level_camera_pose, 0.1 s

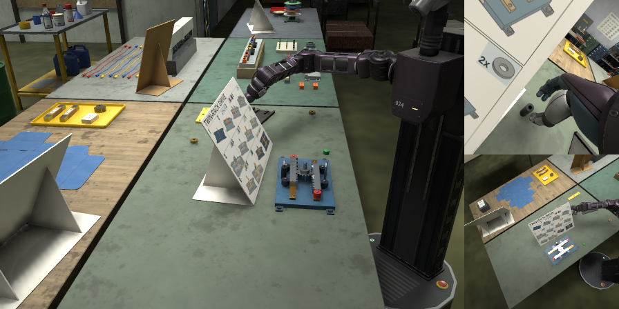R 19 667 1551, -2 99 -14, -99 0 14, 32, tips 12 17 105, 20 61 105, 5 62 105, -8 33 56, -18 33 50. Base. Camera 739, -1 46 89, 100 2 0
R505667638498599486401500514032t500500500i500500500m500500500r500500500l500500500 B500500500

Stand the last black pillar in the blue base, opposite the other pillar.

R505669637498599486401500514032t500501499l501500500
